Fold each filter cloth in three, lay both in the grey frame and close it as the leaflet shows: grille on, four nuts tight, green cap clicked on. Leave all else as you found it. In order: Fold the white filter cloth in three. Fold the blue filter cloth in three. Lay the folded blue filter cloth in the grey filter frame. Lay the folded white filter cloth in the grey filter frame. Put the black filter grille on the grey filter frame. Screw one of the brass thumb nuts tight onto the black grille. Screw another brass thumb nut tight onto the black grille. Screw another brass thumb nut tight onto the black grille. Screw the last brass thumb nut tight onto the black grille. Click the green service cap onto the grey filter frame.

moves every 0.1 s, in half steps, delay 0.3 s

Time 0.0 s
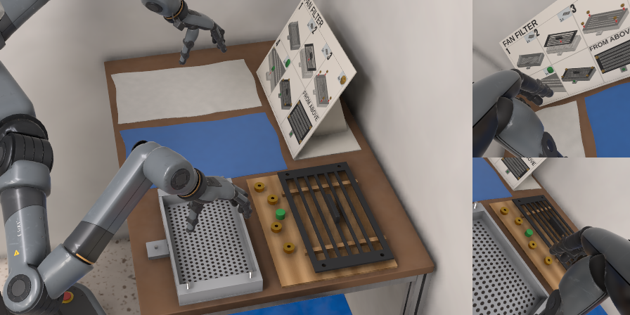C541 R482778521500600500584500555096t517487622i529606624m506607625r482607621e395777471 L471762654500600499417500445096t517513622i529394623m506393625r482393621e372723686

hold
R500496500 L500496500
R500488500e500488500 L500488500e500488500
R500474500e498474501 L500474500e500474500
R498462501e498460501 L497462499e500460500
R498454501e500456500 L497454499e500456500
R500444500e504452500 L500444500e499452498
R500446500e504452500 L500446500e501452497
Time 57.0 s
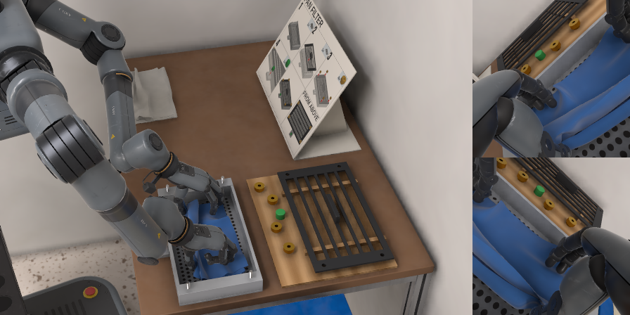C541 R478814523501600500595499531053t517511624i526579625m506582625r487540567e425692478 L468814564501600500401501489057t517484624i527415626m506405625r483408621e409748645

Rt500500499 Lt500491500i499512500m500512500r501511500
Rt500506498i500495499m500494499r500500498 Lt500492500i499512500m500512500r501512500
R501502502t500502500i500499500m500498500r500499500 L500500500t500499500i499506500m500512500r501512500
R526522505497500507500t500504500i500499500m500499500r500499500 L529522505500500507500t500499500i499506500m500512500r501507500
R557546512495500515500t501508499i500497499m500497499r500500498 L562548513499500517500i500503499m500500499r501506500
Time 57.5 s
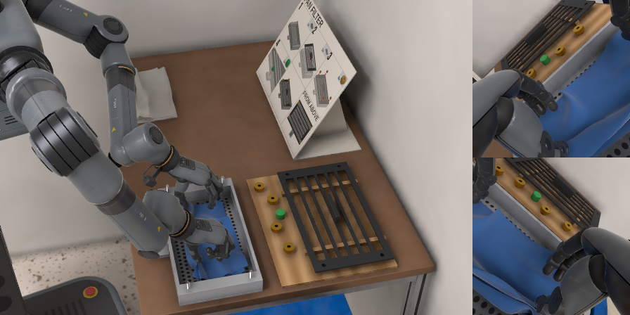C541 R478811523501600500595499531029t517524624i525567625m506569625r487540567e424689478 L468811564501600500401501489042t517478624i526423625m506416625r484419621e411745646

R550546512497498514500t500501500i500501500m500501500r500501500 L557548512498500515500t500491498i499507498m500499499r500504500
R522530505m500501500 L526530505t500498500i500501500m500504500r500502500
R501512502r500500502 L501514502t500498499i500502500m500504500r500504500
R493506500i500504501m500502501 Lt500494498i500503499m500502500r500504500
L499508503t501488497i499507499m500504500r500504500
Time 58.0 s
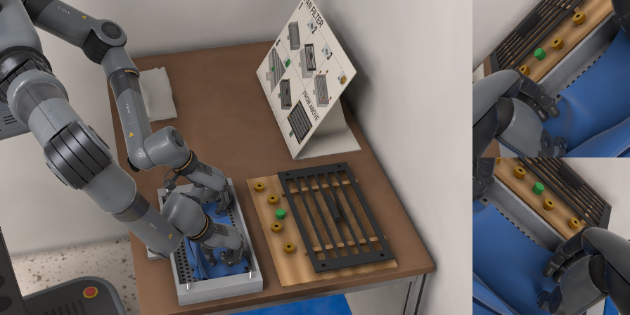C541 R486818525493600498595507532018t517530623i525564624m506565624r487540565e429698478 L477818566492600500401492489027t517473623i525434624m506426624r486432621e411745641

Rt500499500i500503500m500501501 L501508502t500504501i500497501m500500501r500498500
Lt500506502i500496501r500498500
Ri500504501 Lt500501501i500498501m500500501r500502500
R499506498i500504501 L498508501t499504501i501494501m500502501r500498500
Rt500499500i500505501m500503501 Li501493502
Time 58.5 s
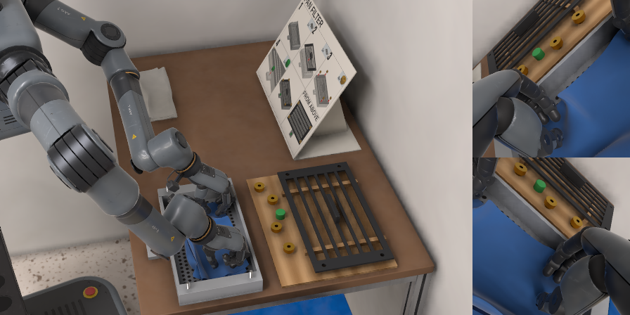C541 R487819525493600498595507532022t517527623i525565624m506566624r487540567e429699478 L478819566493600499401493489012t518465621i525440623m506432624r486436621e411746640

R499506498t500493500i501511501m500510501 L498508501t500510501i501486501m500496501r499491500
R496506498t500488500i502519500m500518501 L496508500t500513500i502479500m500488500r499487500
R494506499500502500500t500484500i503526499m500525500 L493508500500500500500t500517500i503472499m500481500r499486500
R496506498t500482500i503531498m500530499 L496506500t500518500i503468498m500475500r499484500
R496506498500500500500t500482500i503531496m500532497 L498506501t500518500i503468496m500472498r499484500
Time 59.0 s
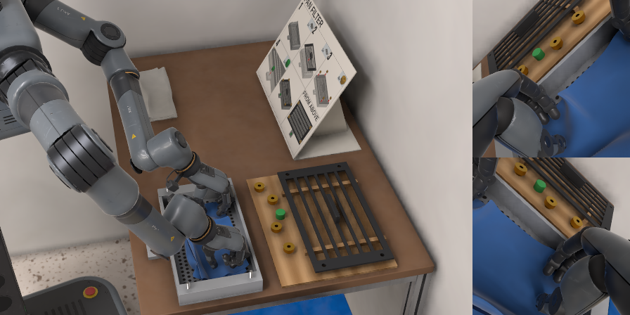C541 R486818525494600498595507532027t517525623i525568624m506568624r487540567e429699478 L477818566493600499401493489025t517474624i525434624m506431624r486432621e411746640

R497506499t500482500i503528494m500532496 L497506499500498500500t500515500i502476495m500470496r498481499
R497504499502500499500i502519494m500527496 L498506501t500513500i500497501m500472496r499487499
R499504498i501509496m500523496 L501506502t500509499i499508504m500476496
R501504497i499492504m500509498 L502504503t500508498i499511504
R500502500t500502501i498485507m500501501 L502504503502500499500m500488497
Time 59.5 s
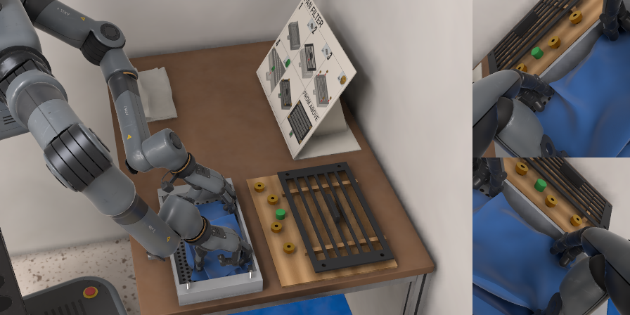C541 R484818524495600498595506531089t517499624i529609621m506599623r487540567e428698478 L475818565495600499401495489086t517500624i530390621m506404624r483406622e410746641

R498502501t500508502i498483507m500490504r500500498 L500504504t500503499m500492498
R496504500t500513503i499485505m500486504r500500497 L499504503m500494499
R492506498t500516502i499487503m500484503 L497504502m500497499
R489506497501500502500r500500497 L497504502500500500500t501500500i500502501m500499500
R486506497r500500497 L495506503t500499500m500502501
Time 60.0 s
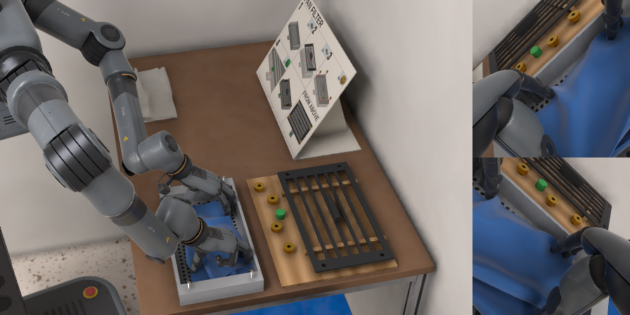C541 R483819524496600498595504531096t517495624i529606624m506614623r487540566e428698478 L473819565496600500401496489096t517509622i529398624m506389623r483399621e410747642

R485506495499500503500r500500497 L494506501m500505501
R485506495t500497500i500499500m500495501r500500497 L492504498t500497500i500503501m500507501
R487506494t500493499i500501499m500497500r500500497 L489506497t500496501i500504502m500509502
R487506494t500491498i500502499m500498500 L489506497500500500500t500495501m500509502
R488506496t500492498i500503499m500498500r500501499 L489506497i499505501m500509502
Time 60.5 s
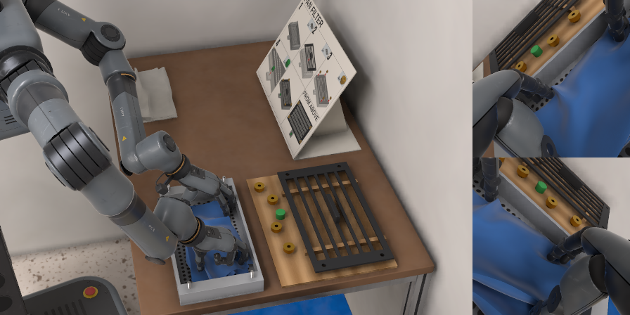C541 R482818524498600499595503531072t517511626i528594626m506604625r487540561e428697478 L473819565496600499401496489096t517509622i529397624m506388623r483399621e409747642

R488506496t500494499r500502500 L489506497i500505501m500508501
R488504496i500500499r500501502 L489506497i500503500m500507501
R488504496501500502500i500499500r500500503 L489506497i500501499
R489506497t500498500r500499503 L489506497i500500498
Rr500499503 L490506499i500499498
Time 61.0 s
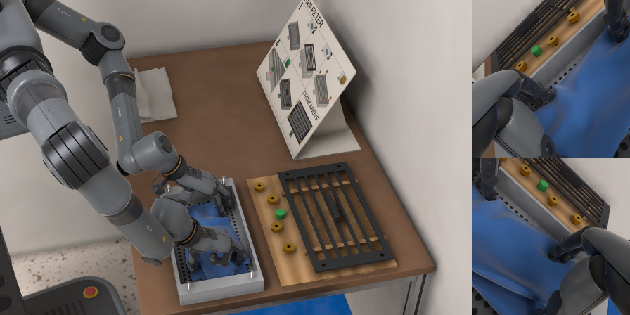C541 R480818524497600499595503531084t517501624i528597625m506606624r487541559e427696478 L471819565498600499401497489088t517504623i528401626m506397624r483399621e409748643

Li500499497
Rt500499499i500501500r500500502 Li500498499
Rr500500502 Lt501500500
Rm500497501 Li500499501
Lm500505500
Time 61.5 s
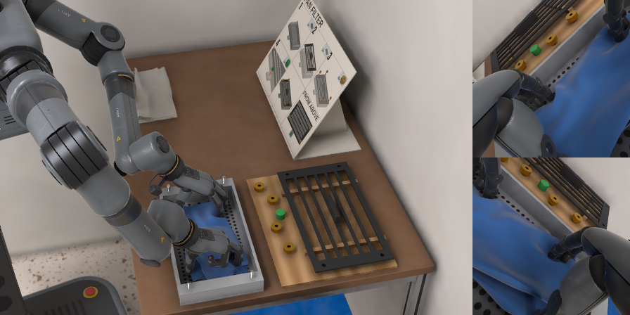C541 R479818523498600499595502531087t516498624i528597625m506606624r487540563e427696477 L470819564497600500401497489086t517502624i528401624m506398625r483399621e409748643

Ri500499500
hold
Rm500496501 Lm500505501
Rr500500501
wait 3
Lm500504501
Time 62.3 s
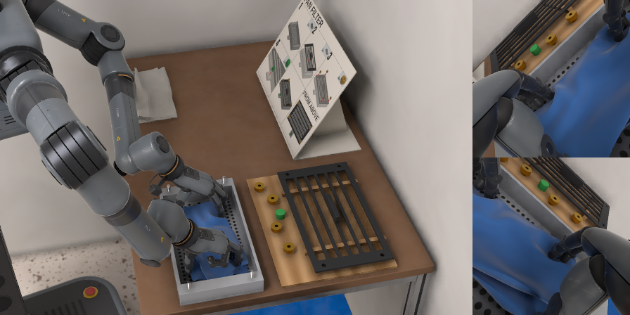C541 R479818523498600499595502531088t516498623i528597625m506606624r487540566e427696477 L469819564497600500401497489086t517502624i529399624m506399624r483399621e409748643

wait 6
Lt501501500
hold
hold
Lm500503501
hold
hold
R496474498 L498474501e510484508
R496440500 L499442503e524458520
R500414514t500495500i500503500m500496500r500500501 L498414515500500500500t499503500m500499499e528450534
R494408536500500500500m500498500 L493408535t499504500m500497499e518458552
R490432579501502497500i500503500 L488432576501502497500t499504500e500472587
R485470615501504494500 L485468615501504494500t499502500e476488616
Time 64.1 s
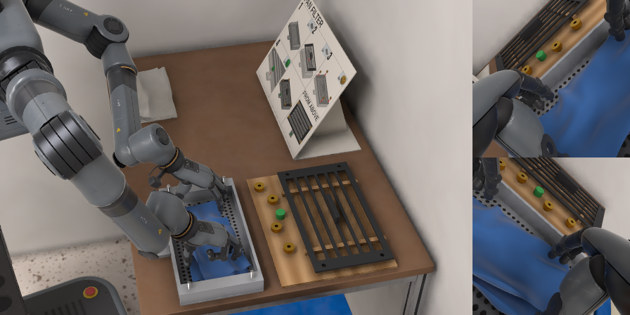C541 R478810523497600499595503531086t516497623i528597625m506603625r487540566e424690478 L469811565497600500401497489086t518503624i529399624m506402626r483399621e411744645

R479494633501504494500t501500500 L481492636501504494500e454500627
R478500636501502494500 L479500638500504496500e442494626
R472502633501502494500 L473502635501502497500e435484618
R464502631 L464502635e424474613
R458500630 L459504631e415470602
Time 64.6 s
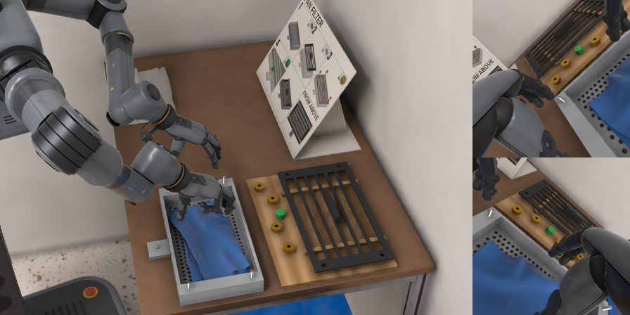C541 R474799549500600501596500529092t517493623i529601625m506601625r487540567e425689478 L466798591502600500400502491092t517507624i529400624m506399625r483399621e408738670

R454500630499500498500 L455504629500500500500e406466591
R454502623 L458504625e403462579
R457502613 L460506617e406458565
R463502596 L466504597
R471502575e526556576 L473502573
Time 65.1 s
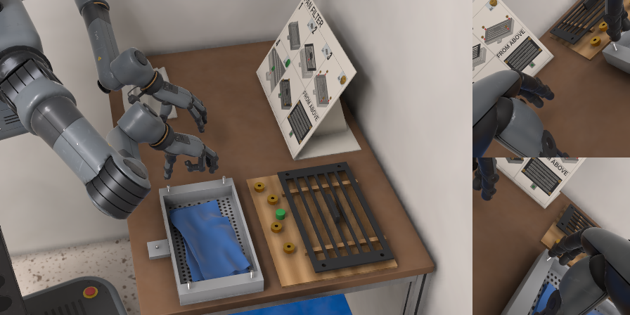C541 R464799585502600501596498528092t517493623i529601625m506601625r487540567e441724487 L455799626504600500400504492092t517507624i529400624m506399625r483399621e386731699

R485500540 L485500540
R496500512 L496500512
hold
L502500499
hold
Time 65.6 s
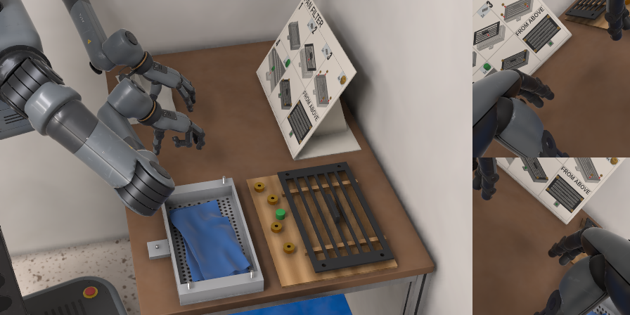C541 R456799604502600500596498528092t517493623i529601625m506601625r487540567e449744508 L448800646504600500400504492092t517507624i529400624m506399625r483399621e367722711

hold
hold
hold
L499500498
hold
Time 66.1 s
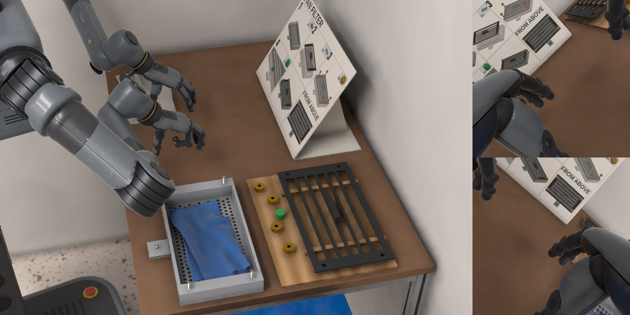C541 R456799604502600501596498528092t517493623i529601625m506601625r487540567e449744508 L448800646504600500400504492092t517507624i529400624m506399625r483399621e367722711

hold
hold
Le493510500
Le477536498
Le467556492
Le462564488
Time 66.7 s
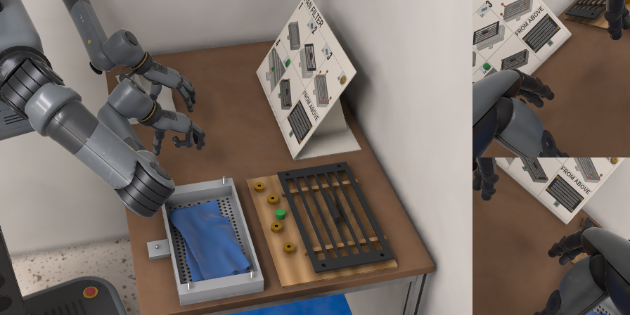C541 R456799604502600501596498528092t517493623i529601625m506601625r487540567e449744508 L448800646504600500400504492092t517507624i529400624m506399625r483399621e367722711

L499500498500502500500e463566483
Le463568478
Le464568473
L502500499e464568466
L501500497e466570460
